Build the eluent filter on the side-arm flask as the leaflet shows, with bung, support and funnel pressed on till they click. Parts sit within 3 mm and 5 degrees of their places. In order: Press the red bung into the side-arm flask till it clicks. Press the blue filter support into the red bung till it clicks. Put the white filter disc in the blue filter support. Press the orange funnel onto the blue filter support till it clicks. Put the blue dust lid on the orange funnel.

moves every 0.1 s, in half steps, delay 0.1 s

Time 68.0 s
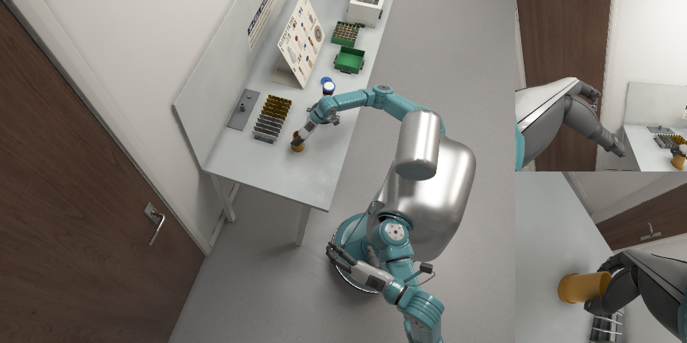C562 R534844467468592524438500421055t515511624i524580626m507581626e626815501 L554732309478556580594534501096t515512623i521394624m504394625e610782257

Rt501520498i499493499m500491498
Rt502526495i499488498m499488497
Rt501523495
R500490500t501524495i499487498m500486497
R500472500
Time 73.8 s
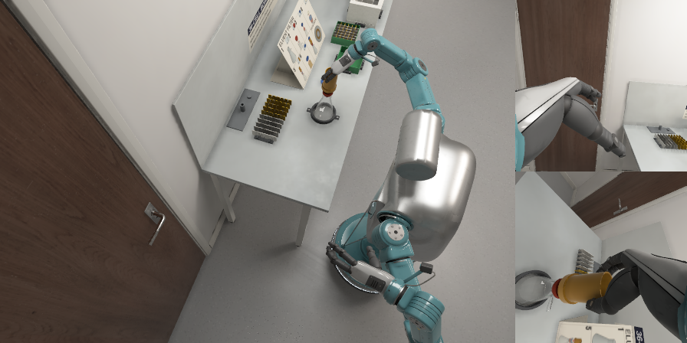C562 R569793515475591532419499441050t513514624i524578625m506579625e655790514 L554733309478556580594534501096t515512623i521394624m504394625e610782257

R500488500
hold
hold
hold
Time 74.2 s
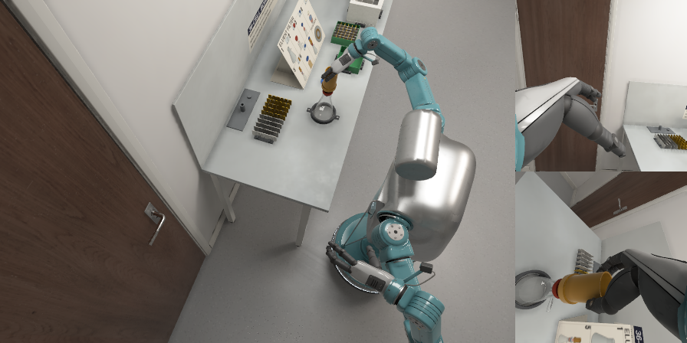C562 R569792515476591532419499441050t513514624i524579625m506579625e654789514 L554732309478557580594534501096t515512623i521394624m504394625e610782257

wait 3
R501500498t503543486m500478493
R501502498t502533492i498484497m500483495
R501504498t500512499i499494500m500494499
Rt500499500i500501500m499500500
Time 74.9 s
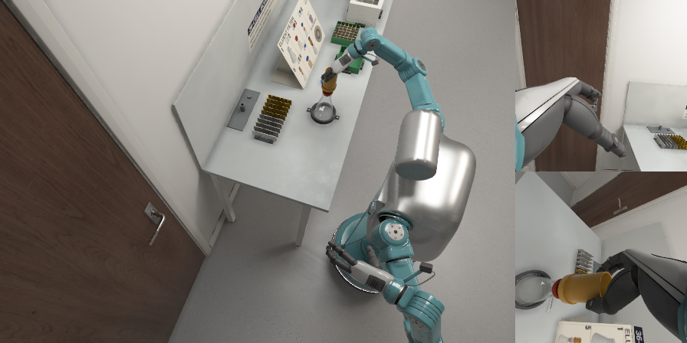C562 R568792515476591532419499441050t513514624i524579625m506579625e654789514 L554732309478557580594534501096t515512623i521394624m504394625e610782257

R500500500t500499500i500501500m499501500
Rt500499500i500502500m500502500
Rt500499500i500503500m500502500
Rt500495499i500506500m500505500
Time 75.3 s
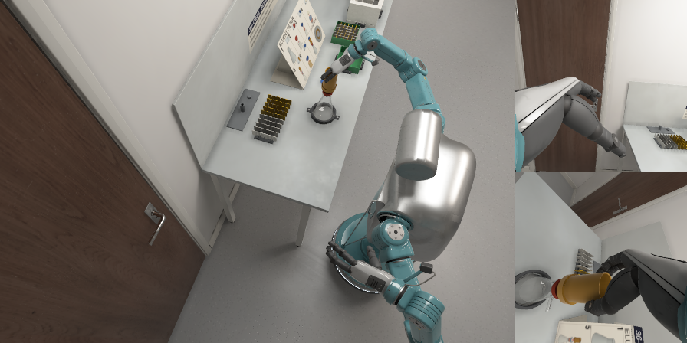C562 R568792515475591532419499441055t513510624i524581625m506581626e655789514 L554732309478556580594534501096t515512623i521394624m504394625e610782257

Rt501490499i500510500m500510500
Rt502490500i500510500m501511500
Rt502495501i499505500m501506500
Rm501501500
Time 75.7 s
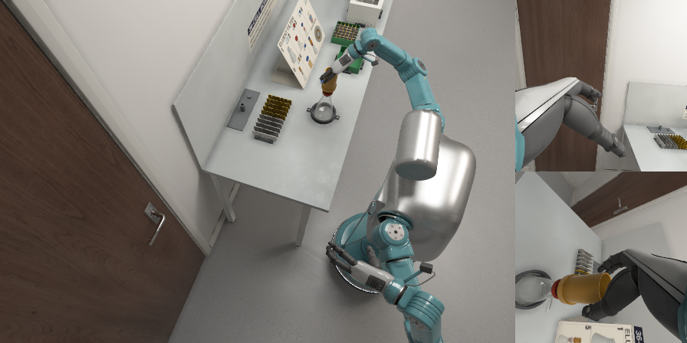C562 R568792515476591532419499441075t514501624i524591626m506592626e655789514 L554732309478556580594534501096t515512623i521394624m504394625e610782257

Rt500502500
R502488501
R503466499
R499444508t500504500i500495500m500495500
R498430525500504500500t500509500i500490500m500489500
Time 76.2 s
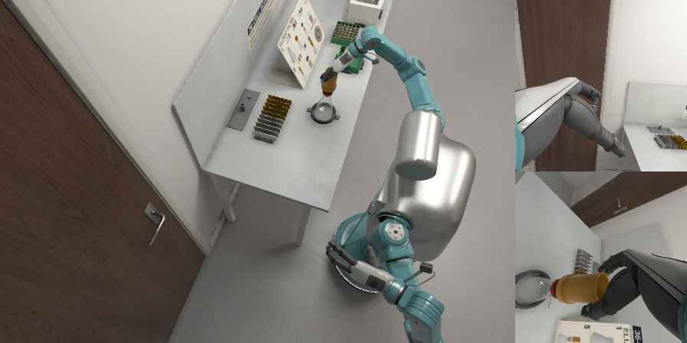C562 R569789515476591532419499441074t515502624i524591626m507592626e653788514 L554732309478556580594534501096t515512623i521394624m504394625e610782257

R497444552498508499500t500512500i500489500m500488500
R499476584498510499500t500512500i500489500m500488500
R502516600498508499500t500510500i500494500m500494499
R503548598500506500500t500503500i500495500m500494499
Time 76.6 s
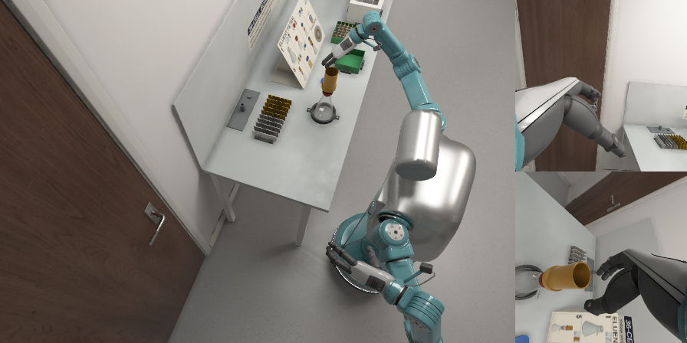C562 R568779525477592532417499445051t515513624i523580626m507579626e646783514 L554733309478556580594534501096t515512623i521394624m504394625e610782257

R506570587t500502500i500496500
R510584577t500499500i500499500m500499500e523524501
R511592567501502498500t501510498i500495499m500496499e521524501
R513596561t500501500i500499500m500500501
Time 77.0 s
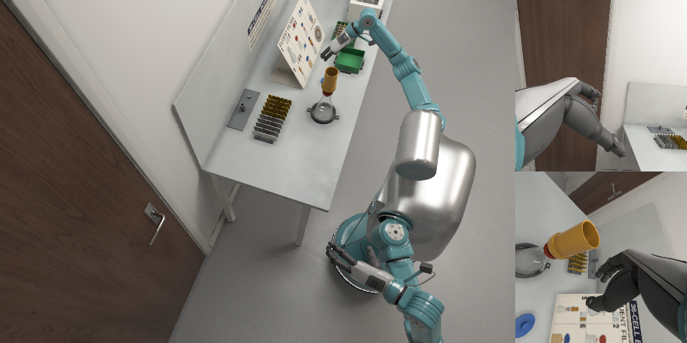C562 R569792543478592532415498447041t515518624i523574626m507574625e648787514 L554733309478556580594534501096t515512623i521394624m504394625e610782257

R513598555t500507499i500495499m500496499
R514600551t499498501i500501501m500501501
R516602548i500501500
R516604546
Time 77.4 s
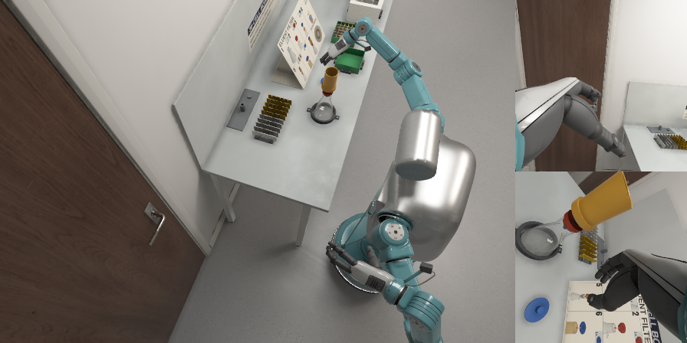C562 R572812555479592532415499447033t515523624i523571625m507571625e651793513 L554732309478556580594534501096t515512623i521394624m504394625e610782257

R516602541
R516600535503502499500
R514588528
R510570520
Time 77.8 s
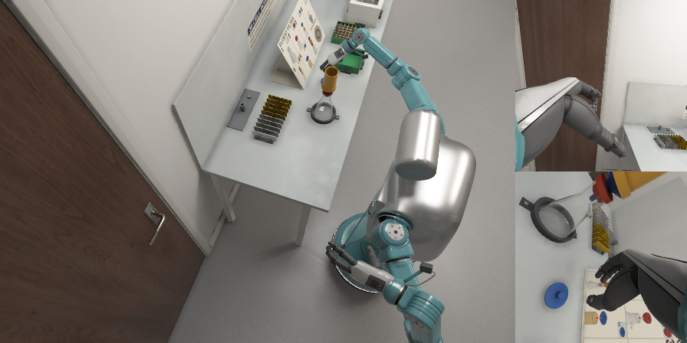C562 R575834564479592533415499448037t515521624i523573625m507573626e650799512 L554732309478556580594534501096t515512623i521394624m504394625e610782257

R507550511500502500500
R503534505
R501520503
R500510500
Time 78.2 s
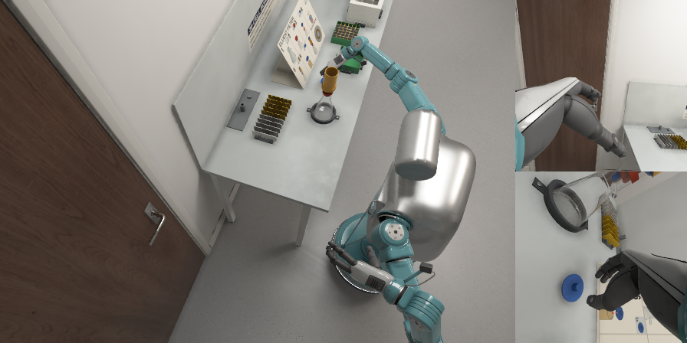C562 R577845567480592533414500449037t515521625i523573625m507573626e649803511 L554732309478556580594534501096t515512623i521394624m504394625e610782257

R498506499
hold
R500500500
hold
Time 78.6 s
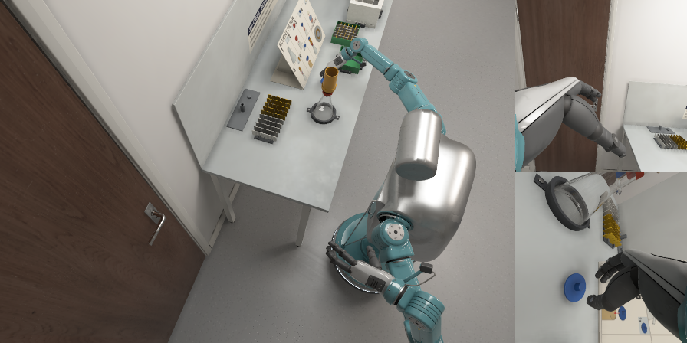C562 R576847567480592533414500449037t515521625i523573625m507573626e648804511 L554732309478556580594534501096t515512623i521394624m504394625e610782257

hold
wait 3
R501516498
R503530497
R503542497
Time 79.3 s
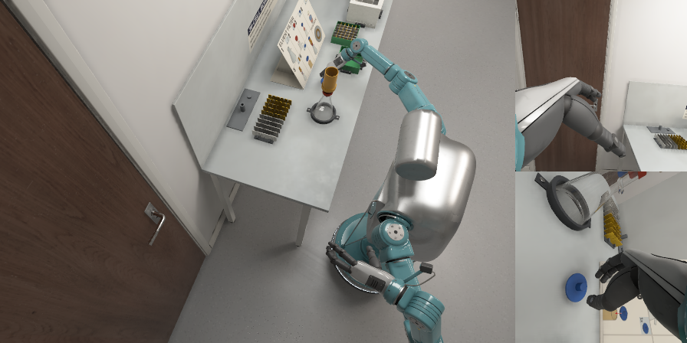C562 R577849567480592533414500449037t515521625i523573625m507573626e649804511 L554732309478556580594534501096t515512623i521394624m504394625e610782257

R501542498t500503500i500498500m500496500
R500534500t500506500i500496500m500494500
R500522500i500496500m500494500
R500510500t500505500i500496500m500494500
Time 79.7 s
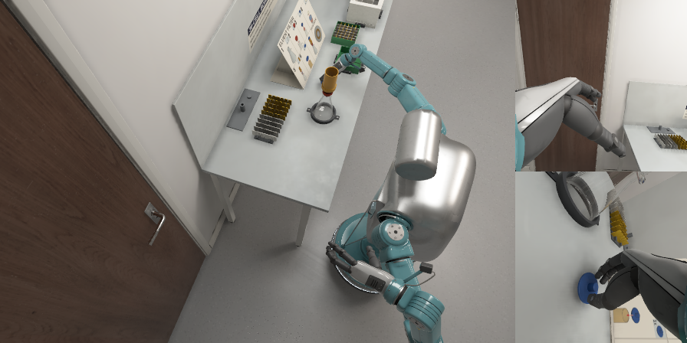C562 R577856567480592533414500449030t515524625i523570625m507568626e648808510 L554732309478556580594534501096t515512623i521394624m504394625e610782257

Rt500505500i500496500m500494500
Rt500504500i500496500m500494500
Rt500504500i500496500m500494499
Rt500504500i500496500m500494499
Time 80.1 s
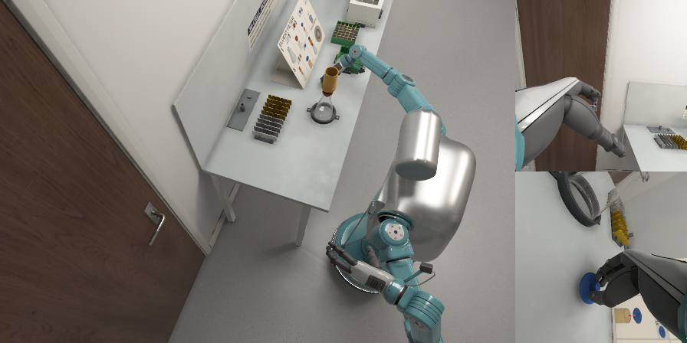C562 R577857567480592533414500449018t515530625i523566625m507561626e648808510 L554732309478556580594534501096t515512623i521394624m504394625e610782257

Rt500505500i500496500m500494500
Rt500500499i500495500m499500500
Rt500500499i500495500
Ri500495500
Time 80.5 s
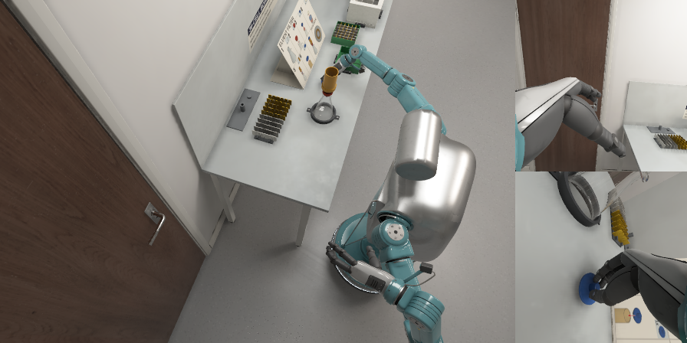C562 R577857567480592533414500449013t515531625i523560625m506559626e648808510 L554732309478556580594534501096t515512623i521394624m504394625e610782257

Ri500495500
Rt500502500i500499500m500499500
R500492500t501508499i500498499m500496499
R500476500t501513497i499497498m500494498e506482508
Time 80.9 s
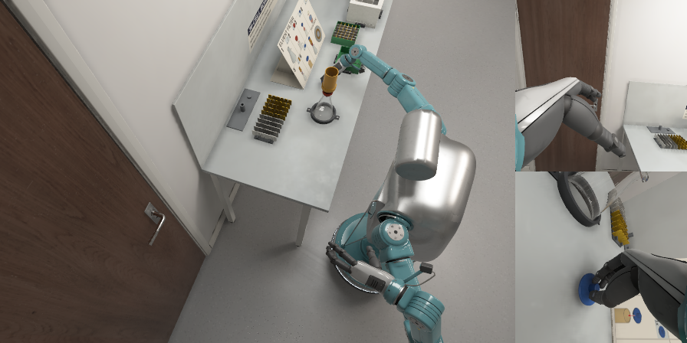C562 R577857567480592533414500449013t515530624i524557626m506559625e648808510 L554732309478556580594534501096t515512623i521394624m504394625e610782257

R498452499t501509497m500496498e512476508
R499432496t500509497i499494498m500495498
R498416489
R497400484
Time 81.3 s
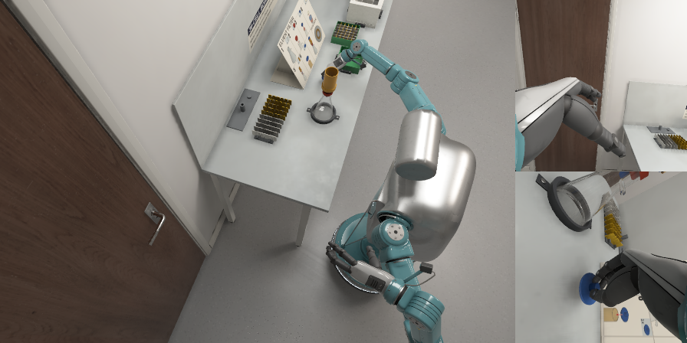C562 R577846566480592533414500449010t515533624i524558625m506558625e650804511 L554732309478556580594534501096t515512623i521394624m504394625e610782257

R493392477498500499500t501509498
R491392471
R490394467
R491394463
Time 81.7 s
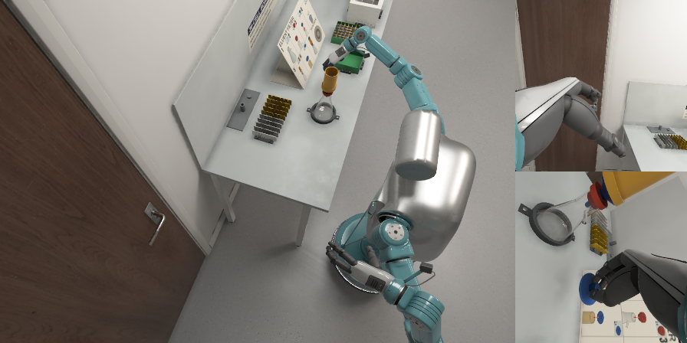C562 R575824561480592533414500449010t515532624i524557625m506557625e653797513 L554732309478556580594534501096t515512623i521394624m504394625e610782257

R489396458
R488398454e492464504
R488400449
R488402447
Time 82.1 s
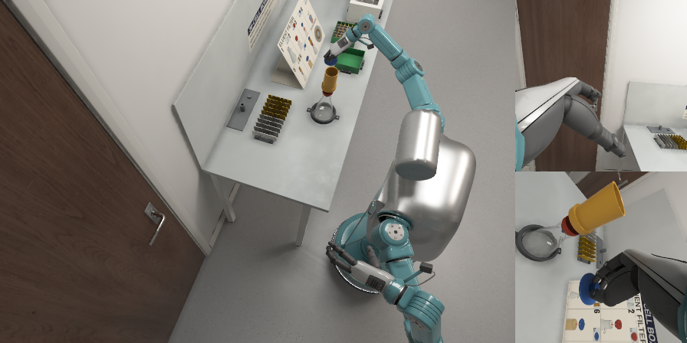C562 R573802552480592533414500449010t515532624i524557625m506557625e652791514 L554732309478557580594534501096t515512623i521394624m504394625e610782257

R486404442
R485408438
R486412430
R488418424
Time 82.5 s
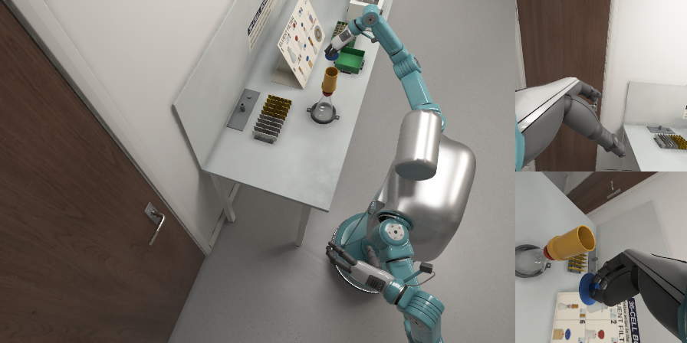C562 R571783539480592533414500449010t515532624i524557625m506557625e647784514 L554732309478557580594534501096t515512623i521394624m504394625e610782257

R488432418
R487450413
R492474419
R495498435t502511497m500495498e502500501
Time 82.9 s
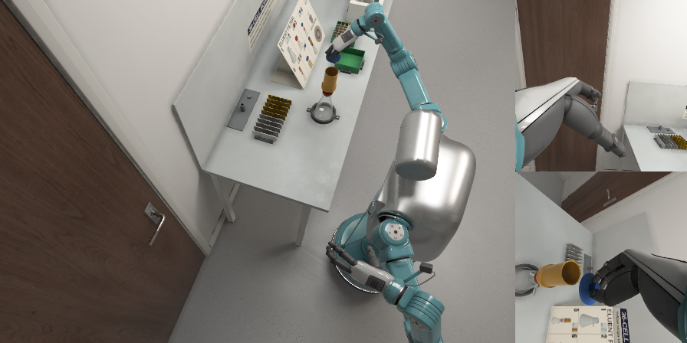C562 R568770522480592533414500449010t515532624i524557625m506557625e642778513 L554732309478556580594534501096t515512623i521394624m504394625e610782257

R497516459t502512496i499494498m500494497
R500522481t502513496i498493498
R500518494t501509497i499495498m500495498
R500510500
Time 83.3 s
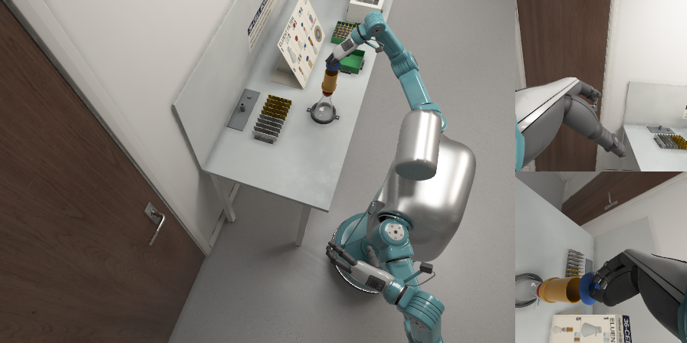C562 R568773515480592533414500449009t516533624i524557625m506557625e643780513 L554732309478556580594534501096t515512623i521394624m504394625e610782257

hold
R500502500
hold
hold
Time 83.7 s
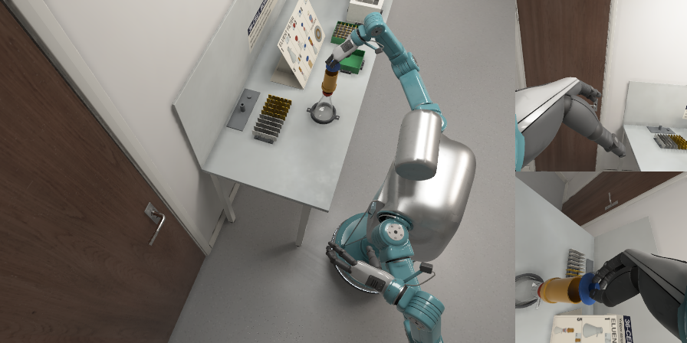C562 R568774514480592533414500449010t516532624i524557625m507557625e644781513 L554732309478556580594534501096t515512623i521394624m504394625e610782257

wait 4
R499510504499500504500
R500520506497500509500
R502528507
R501530504498500506500
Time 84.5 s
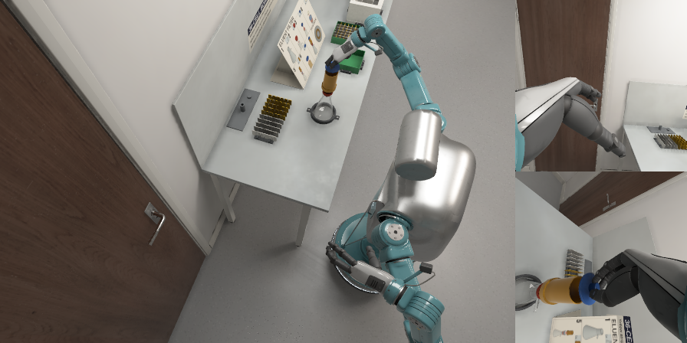C562 R568776515477592532414496449010t516532624i524557625m507557625e646782514 L554733309478556580594534501096t515512623i521394624m504394625e610782257

R499526502
R500518500
R500512500
R500510500t501507498i499496499m500497498
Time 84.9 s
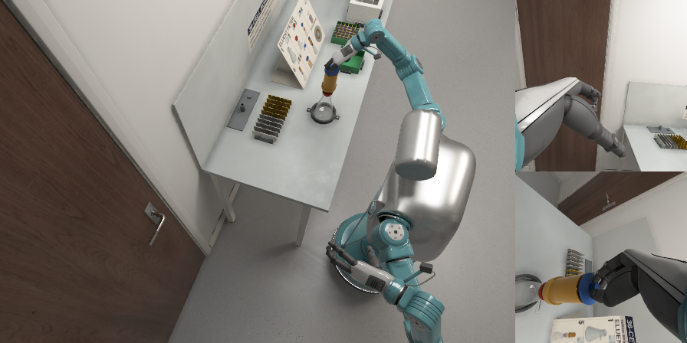C562 R568781516475592531414494449010t516532624i524557625m507557625e650786514 L554732309478556580594534501096t515512623i521394624m504394625e610782257

R500508500t500502500i500499500m500499500
R500508500t500499500i500501500m500501500
Rt500499500i500501500m500501500
Rt500498500i500502500m500502500
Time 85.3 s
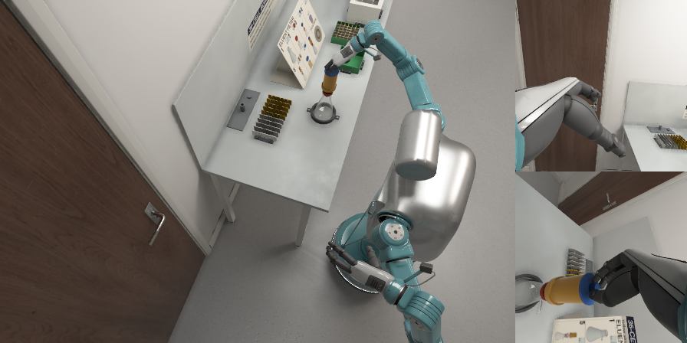C562 R568782515475592531414494449012t516531624i524558625m507558625e651786514 L554732309478556580594534501096t515512623i521394624m504394625e610782257

Rt500498500i500503500m500503500
Rt500495500i500508500m500508500
Rt500490500i501516500m500513500
Ri500518500m500512500
Rt500495500i499515499m500507500
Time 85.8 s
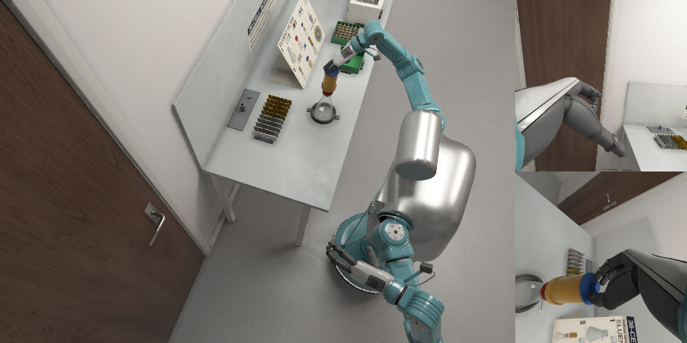C562 R568782516475592531414494449030t515523624i525569625m507569625e651786514 L554732309478556580594534501096t515512623i521394624m504394625e610782257

Ri499506500
Ri499498500
Ri500495501
Ri500495500
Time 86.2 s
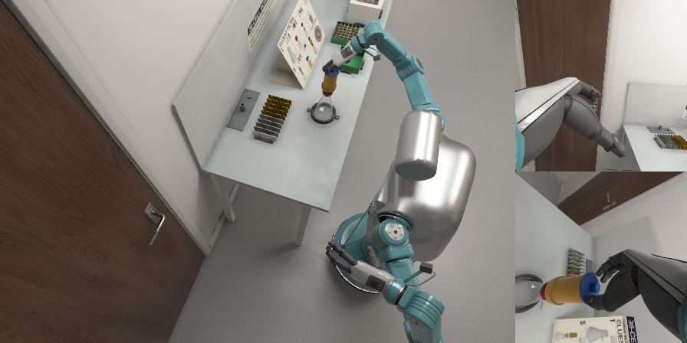C562 R568783516475592531414494449040t515520624i524577625m507573625e651787514 L554732309478556580594534501096t515512623i521394624m504394625e610782257

R500488500t500493500i500504500m500507500
R500468500t500488500i500511500m500512500
R513450494503504503500t500483500i500516500m500517500
R536444482505510510500t500485500i500515500m500515500
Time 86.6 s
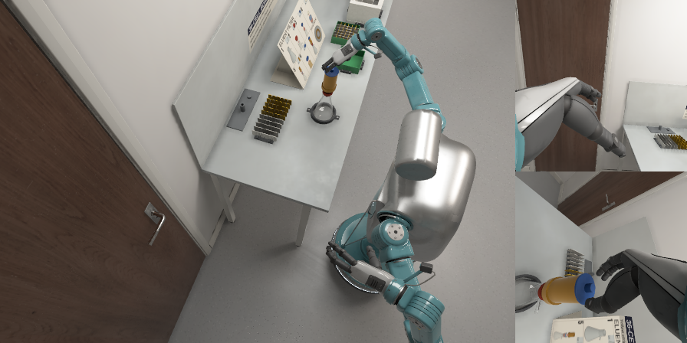C562 R568778515475592531414494449055t515512624i524582625m507582625e649785514 L554732309478556580594534501096t515512623i521394624m504394625e610782257

R562450473508516515500t500490500
R584464465508520520500
R591482461509518518500
R588496464508514513500
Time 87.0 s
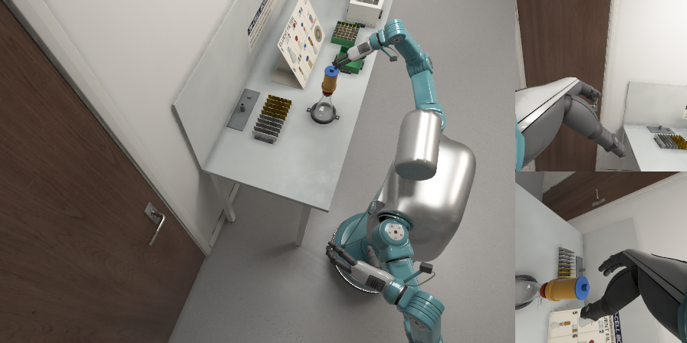C562 R582769510469586539410486459079t515500624i524594625m507594625e660783514 L554732309478556580594534501096t515512623i521394624m504394625e610782257

R576502469506508508500
R559502476503504505500
R542500483
R527500490499502502500
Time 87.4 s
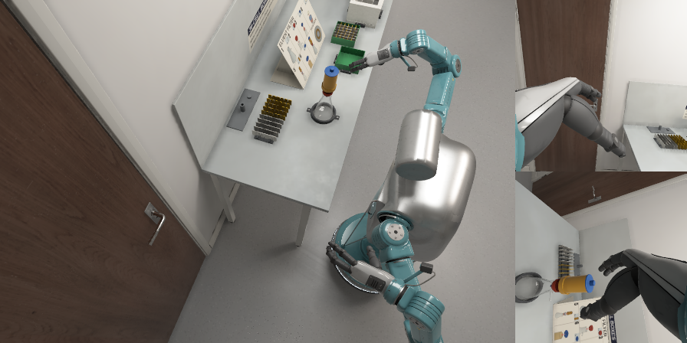C562 R596769504466583545409482464080t515499624i524594625m507594625e684779508 L554732309478556580594534501096t515512623i521394624m504394625e610782257

R516500495
R510500497
hold
hold
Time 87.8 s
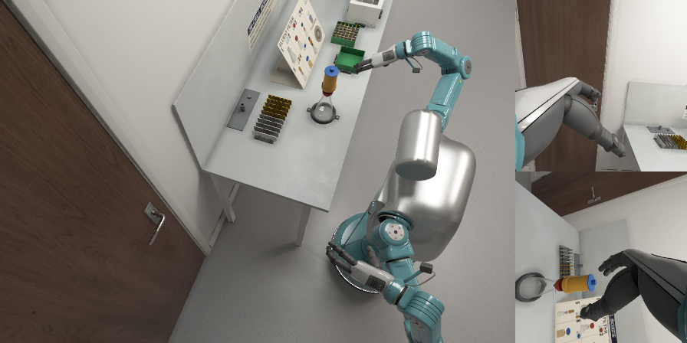C562 R599769503466583545408482464080t515499624i524594625m507594625e692776504 L554732309478556580594534501096t515512623i521394624m504394625e610782257

hold
hold
hold
hold
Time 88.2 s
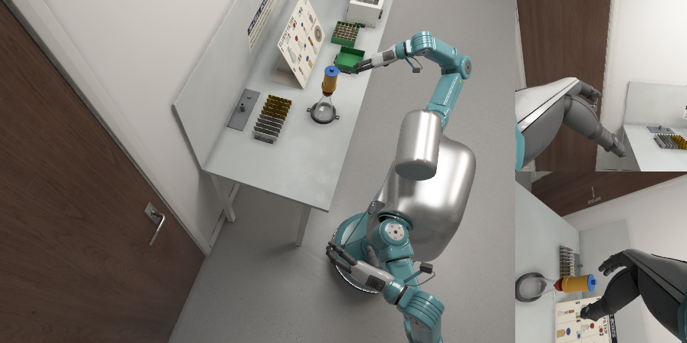C562 R599769503466583545408482464080t515499624i524594625m507594625e692776504 L554732309478556580594534501096t515512623i521394624m504394625e610782257

hold
hold
hold
hold
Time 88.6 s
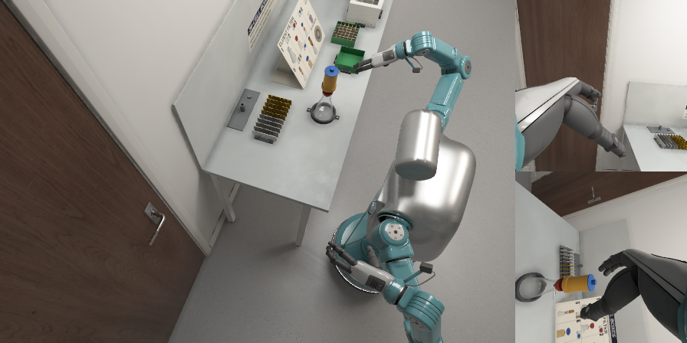C562 R599769503466583545408482464080t515499624i524594625m507594625e692776504 L554732309478556580594534501096t515512623i521394624m504394625e610782257

done
